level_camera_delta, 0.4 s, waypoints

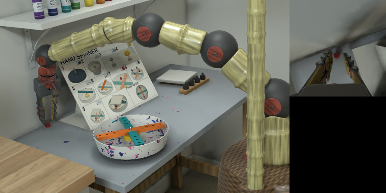R -433 657 1592, -19 95 26, 82 1 57, 32. Base. Camera 703, -3 35 93, 100 8 0

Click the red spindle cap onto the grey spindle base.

R495518500500500500500 B500500500
